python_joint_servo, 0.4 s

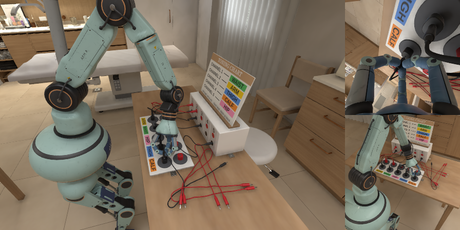R joints 12 28 123 -45 41 28, 309 -199 55, -26 -45 -85, 96 -6 -26, 7, tips 0 -13 132, 7 4 129, -12 6 132. Torso joints 272. Base. Camera 232 -704 612, 18 80 -57, 97 -24 -2
arm.servo_j([0.211, 0.486, 2.149, -0.793, 0.719, 0.483])
arm.gripper.move(0.007)
arm.move_thumb(0.000, -0.013, 0.132)
arm.move_index(0.007, 0.004, 0.129)
arm.move_middle(-0.012, 0.006, 0.132)
torso.move(0.272)
base.move(0.000, 0.000, 0.000)

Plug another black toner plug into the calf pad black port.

arm.servo_j([0.214, 0.494, 2.145, -0.782, 0.710, 0.467])
arm.gripper.move(0.000)
arm.move_thumb(0.000, -0.009, 0.129)
arm.move_index(0.006, 0.003, 0.128)
arm.move_middle(-0.005, 0.003, 0.128)
